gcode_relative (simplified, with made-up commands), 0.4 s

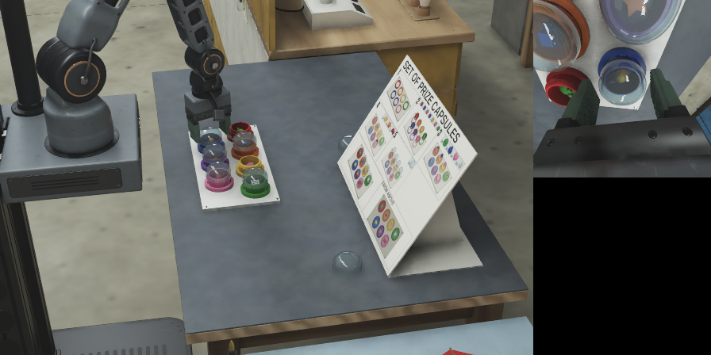R 343 137 46, 1 0 -100, -93 -36 -1, 66. Base. Camera 245 -1666 1084, 11 83 -55, 99 -14 -2

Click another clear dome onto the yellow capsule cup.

G91 G1 X15.2 Y-33.6 Z30.1 A0.0 B-0.1 C1.0 S74.6
